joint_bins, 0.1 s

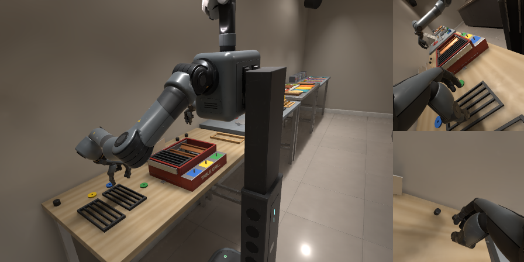R joints 12 35 -11 85 14 -62 40, 612 -429 167, 0 0 -100, 90 -43 0, 17, tips 17 30 123, 25 64 125, 6 63 124, -13 40 66. L joints 5 55 -17 98 90 -75 -80, 446 317 131, 1 -1 -100, 1 100 -1, 56, tips 17 -10 124, 27 -83 125, 6 -83 124, -13 -41 66. Torso joints 875. Base. Camera -381 810 656, 57 -75 -33, -81 -58 -6

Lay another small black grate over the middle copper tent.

128 128 128 128 128 128 128 43 128 128 128 128 128 128 128 128 128 128 128 128 132 128 130 112 132 123 115 147 128 128 128 128 128 128 128 128 128 128 128 128 128 128 128 128
